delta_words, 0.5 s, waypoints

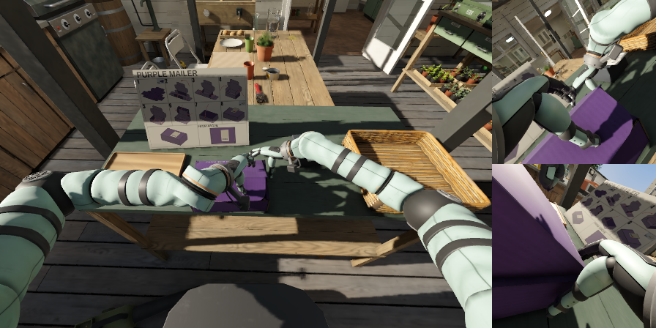R 47 521 402, -34 93 -14, -76 -19 62, 81, tips 12 -11 103, 18 90 104, 4 90 105. L 5 429 301, 30 93 20, -28 29 -92, 70, tips 14 5 103, 18 -77 105, 3 -77 105. Base. Head 0 45. Camera 578, 0 78 63, 100 0 0

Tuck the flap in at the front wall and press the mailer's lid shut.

R right 0 tipaway 0t500500500i501499501m500500500 L down 18 away 6 tipaway 1 close 17t496493501i500501500m500500500 B500500500 E501500
